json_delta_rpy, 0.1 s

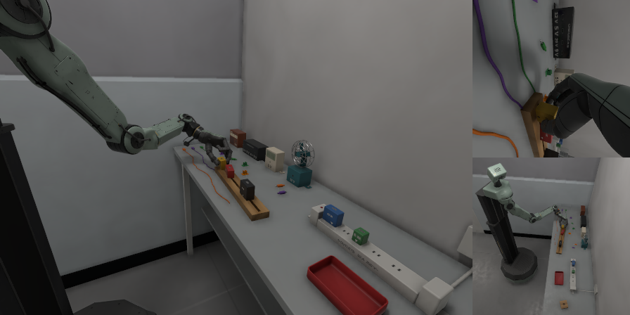R 547 387 898, 28 -74 -62, 94 35 0, 30, tips 19 29 149, 31 84 150, 8 73 150, -13 48 80. Base. Camera 458 -574 1287, 15 92 -36, 99 -15 3

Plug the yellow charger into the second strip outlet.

{"arm": {"position": {"x": 0.1, "y": 0.1, "z": 4.0}, "grip": 0.10, "thumb": {"thumb_x": 1.0, "thumb_y": 10.8, "thumb_z": -2.5}, "index": {"index_x": -0.5, "index_y": -5.5, "index_z": -1.0}, "middle": {"middle_x": -0.5, "middle_y": -4.6, "middle_z": -2.7}, "ring": {"ring_x": 0.0, "ring_y": 0.0, "ring_z": -2.0}}}
